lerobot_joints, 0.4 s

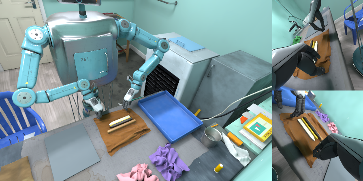R joints 42 31 -94 125 -1 -84 81, 303 -50 46, 0 0 -100, 96 27 0, 0, tips 15 43 124, 21 52 125, 4 50 125. L joints 54 61 -96 123 35 -33 20, 314 157 48, 0 0 -100, -50 87 0, 36, tips 15 -21 125, 22 -72 125, 4 -72 125. Torso joints 378. Base. Camera 945 -253 814, -62 46 -64, 53 84 9
{"right_j1.pos": 42.2, "right_j2.pos": 31.2, "right_j3.pos": -93.8, "right_j4.pos": 124.7, "right_j5.pos": -0.6, "right_j6.pos": -83.9, "right_j7.pos": 80.8, "right_grip.pos": 0, "right_thumb_x.pos": 14.5, "right_thumb_y.pos": 42.7, "right_thumb_z.pos": 124.3, "right_index_x.pos": 21.0, "right_index_y.pos": 52.2, "right_index_z.pos": 125.5, "right_middle_x.pos": 4.0, "right_middle_y.pos": 50.1, "right_middle_z.pos": 125.3, "left_j1.pos": 53.8, "left_j2.pos": 60.6, "left_j3.pos": -96.2, "left_j4.pos": 123.1, "left_j5.pos": 35.2, "left_j6.pos": -32.6, "left_j7.pos": 20.5, "left_grip.pos": 38, "left_thumb_x.pos": 14.6, "left_thumb_y.pos": -20.9, "left_thumb_z.pos": 124.6, "left_index_x.pos": 21.6, "left_index_y.pos": -72.3, "left_index_z.pos": 125.2, "left_middle_x.pos": 3.9, "left_middle_y.pos": -72.2, "left_middle_z.pos": 125.2, "t1.pos": 377.5, "forward.pos": 0.0, "left.pos": 0.0, "turn_left.pos": 0.0}

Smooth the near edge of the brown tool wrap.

{"right_j1.pos": 44.7, "right_j2.pos": 33.2, "right_j3.pos": -95.1, "right_j4.pos": 124.7, "right_j5.pos": 2.0, "right_j6.pos": -77.0, "right_j7.pos": 75.1, "right_grip.pos": 28, "right_thumb_x.pos": 14.7, "right_thumb_y.pos": 24.2, "right_thumb_z.pos": 124.2, "right_index_x.pos": 21.3, "right_index_y.pos": 70.2, "right_index_z.pos": 125.4, "right_middle_x.pos": 4.1, "right_middle_y.pos": 68.7, "right_middle_z.pos": 124.8, "left_j1.pos": 55.1, "left_j2.pos": 59.5, "left_j3.pos": -96.9, "left_j4.pos": 122.3, "left_j5.pos": 37.1, "left_j6.pos": -32.4, "left_j7.pos": 18.6, "left_grip.pos": 28, "left_thumb_x.pos": 15.1, "left_thumb_y.pos": -28.7, "left_thumb_z.pos": 123.4, "left_index_x.pos": 20.9, "left_index_y.pos": -67.2, "left_index_z.pos": 125.2, "left_middle_x.pos": 3.9, "left_middle_y.pos": -68.3, "left_middle_z.pos": 125.2, "t1.pos": 377.6, "forward.pos": -0.2, "left.pos": 0.0, "turn_left.pos": 0.0}
